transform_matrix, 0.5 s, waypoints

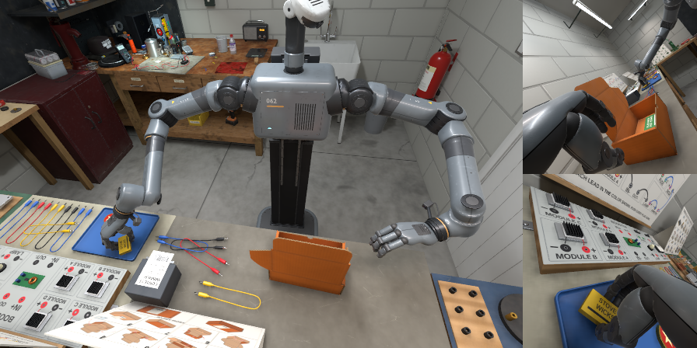R 506 -586 25, 0 0 -100, 57 -82 -1, 35, tips 16 19 123, 26 70 124, 6 70 125, -13 40 59. L 489 292 146, 17 -57 -81, -25 77 -59, 35, tips 17 -21 123, 26 -72 124, 6 -73 124, -15 -73 121. Base. Camera 907 23 831, -70 -13 -70, -14 99 -4
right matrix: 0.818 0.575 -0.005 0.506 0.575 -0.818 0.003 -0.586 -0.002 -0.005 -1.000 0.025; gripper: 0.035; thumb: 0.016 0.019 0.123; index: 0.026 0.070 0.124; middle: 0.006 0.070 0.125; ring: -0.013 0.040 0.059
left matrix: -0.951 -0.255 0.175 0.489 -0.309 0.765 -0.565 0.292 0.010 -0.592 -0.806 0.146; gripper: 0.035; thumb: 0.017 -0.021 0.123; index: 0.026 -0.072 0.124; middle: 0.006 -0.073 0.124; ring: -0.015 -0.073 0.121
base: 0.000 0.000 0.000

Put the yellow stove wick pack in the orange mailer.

right matrix: 0.792 0.611 -0.004 0.473 0.611 -0.792 0.005 -0.546 -0.001 -0.006 -1.000 0.093; gripper: 0.020; thumb: 0.018 0.035 0.121; index: 0.025 0.062 0.123; middle: 0.006 0.062 0.122; ring: -0.013 0.042 0.056
left matrix: -0.951 -0.254 0.175 0.488 -0.309 0.765 -0.565 0.293 0.010 -0.592 -0.806 0.146; ring: -0.015 -0.074 0.121
